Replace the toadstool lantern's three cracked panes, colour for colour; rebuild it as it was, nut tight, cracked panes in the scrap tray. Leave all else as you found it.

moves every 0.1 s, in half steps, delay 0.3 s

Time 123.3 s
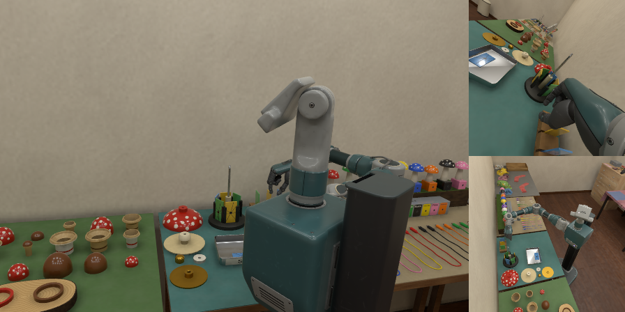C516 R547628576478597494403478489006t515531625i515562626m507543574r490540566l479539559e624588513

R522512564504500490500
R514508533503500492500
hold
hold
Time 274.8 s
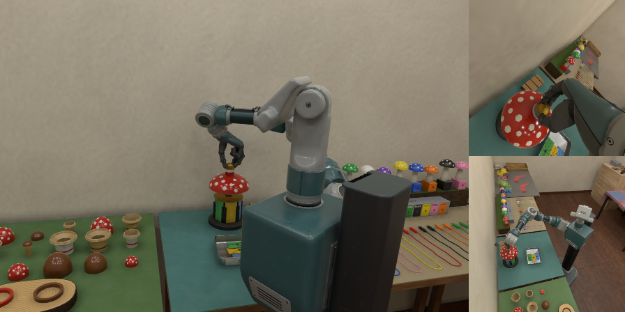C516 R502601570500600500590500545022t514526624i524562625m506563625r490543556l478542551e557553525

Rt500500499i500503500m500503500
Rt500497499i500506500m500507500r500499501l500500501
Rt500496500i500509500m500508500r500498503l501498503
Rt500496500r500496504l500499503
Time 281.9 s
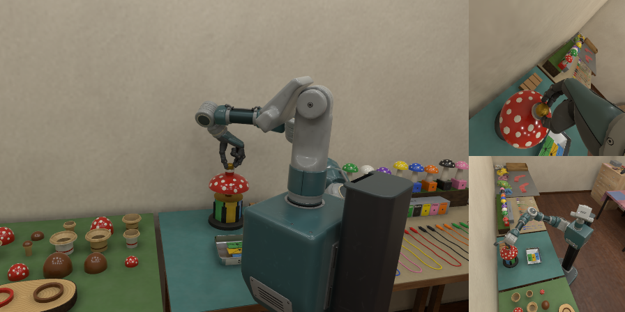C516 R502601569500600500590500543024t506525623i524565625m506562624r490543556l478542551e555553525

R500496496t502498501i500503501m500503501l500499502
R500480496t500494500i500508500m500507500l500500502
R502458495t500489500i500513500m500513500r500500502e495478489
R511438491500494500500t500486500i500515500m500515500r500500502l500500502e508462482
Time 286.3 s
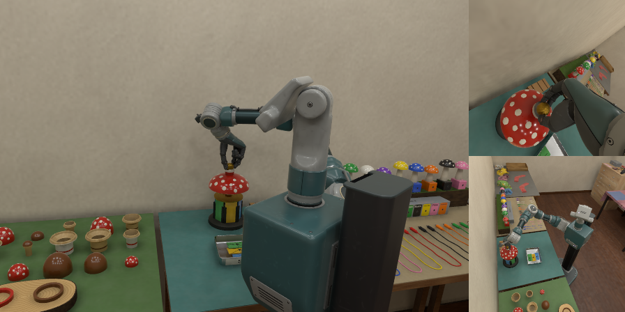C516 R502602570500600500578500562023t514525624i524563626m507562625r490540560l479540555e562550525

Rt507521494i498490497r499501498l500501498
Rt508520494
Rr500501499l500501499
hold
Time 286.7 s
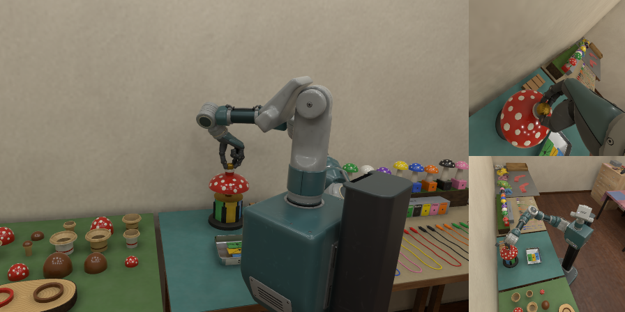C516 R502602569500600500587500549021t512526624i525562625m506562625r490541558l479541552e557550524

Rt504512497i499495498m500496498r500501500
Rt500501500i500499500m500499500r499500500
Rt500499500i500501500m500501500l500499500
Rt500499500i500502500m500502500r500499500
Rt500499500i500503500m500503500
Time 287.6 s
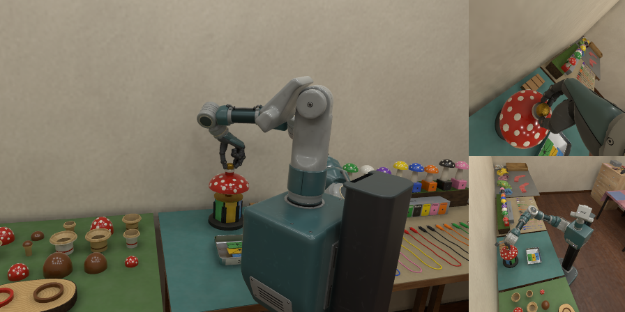C516 R503602570500600500587501549028t512522624i525565625m506564625r490541556l478541551e557550524

Rt501502500
R500488496t501499500i500505500m501505500
R501468497t500493500i500510500m501510500r500500502l500500502
R507446495502496499500t500487500i500514500m500514500r500500502
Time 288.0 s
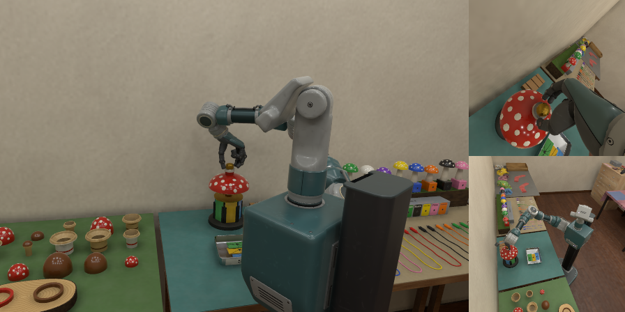C516 R502602570500600500587501549041t515517624i524573625m506573625r490540562l479539556e557550524

R517432489502490499500t500487500i500513500m500513500
R531428481500480500500l500500501
R547434477500472500500e566472488
R550444475500470500500e573476488
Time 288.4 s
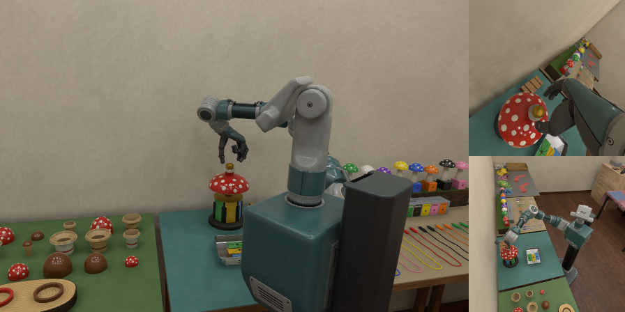C516 R503595569500600500586500550062t515509625i524585626m506585625r490540565l478539559e557549523

R543454478500474500500
R528468484499482498500
R513486490499490498500
hold
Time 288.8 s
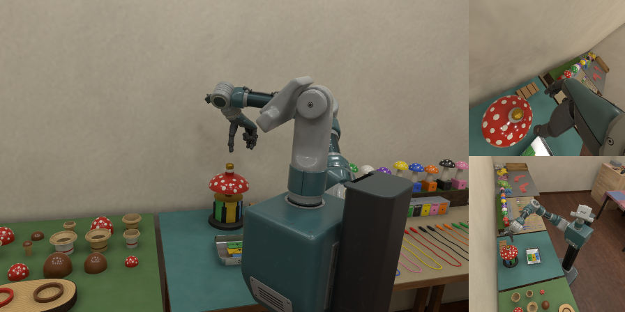C516 R511584566500600500577500564073t515503624i524591626m506591625r490540566l478539559e569543521

hold
hold
hold
hold
R499498498
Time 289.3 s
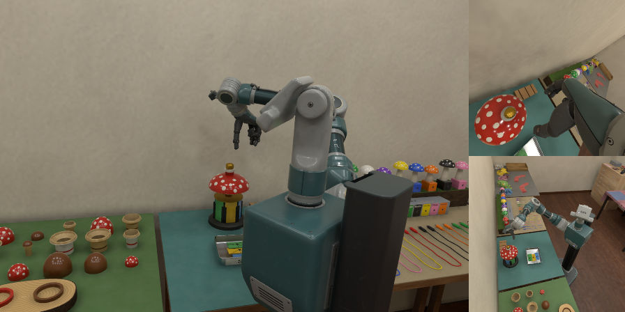C516 R515580564500600499571500570073t515503624i524591626m506591625r490540566l478539559e575542520

hold
hold
R500498496
hold
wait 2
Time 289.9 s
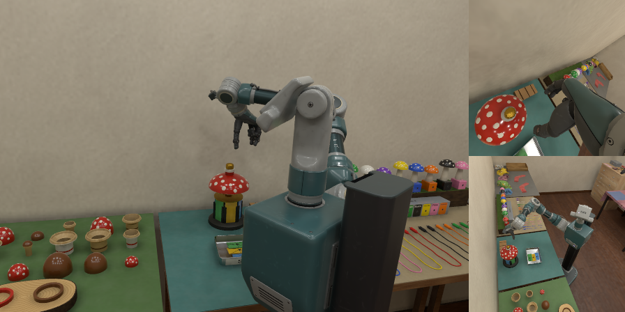C516 R515580564500600499571500570073t515503624i524591626m506591625r490540566l478539559e575542520

hold
hold
hold
hold
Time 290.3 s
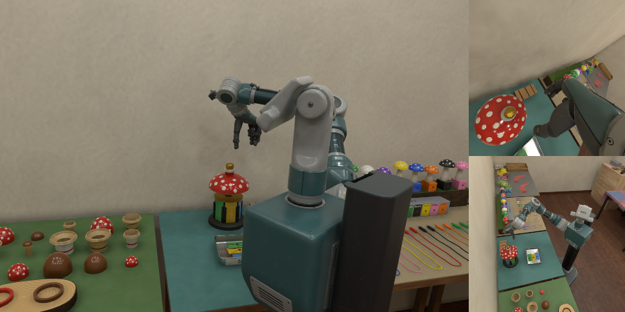C516 R515580564500600499571500570073t515503624i524591626m506591625r490540566l478539559e575542520

hold
hold
hold
hold
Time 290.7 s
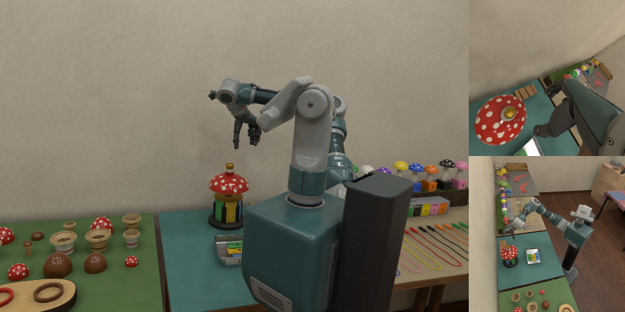C516 R515580564500600499571500570073t515503624i524591626m506591625r490540566l478539559e575542520

done
